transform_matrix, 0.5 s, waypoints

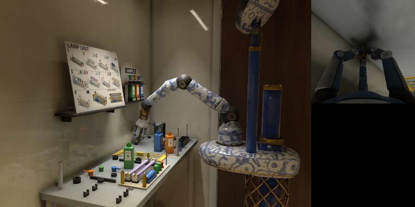R 676 -45 40, 27 -12 -95, -19 97 -17, 9, tips 0 -11 145, 12 8 146, -11 6 145. Base. Camera -34 1514 430, 35 -93 -8, -94 -35 0
matrix: -0.943 -0.191 0.273 0.676 -0.230 0.966 -0.118 -0.045 -0.241 -0.174 -0.955 0.040; gripper: 0.009; thumb: 0.000 -0.011 0.145; index: 0.012 0.008 0.146; middle: -0.011 0.006 0.145
base: 0.000 0.000 0.000

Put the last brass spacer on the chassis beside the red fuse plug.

matrix: -0.949 -0.176 0.260 0.661 -0.212 0.970 -0.118 -0.030 -0.231 -0.167 -0.958 0.072; gripper: 0.008; thumb: 0.000 0.007 0.135; index: -0.013 -0.009 0.127; middle: 0.013 -0.005 0.129
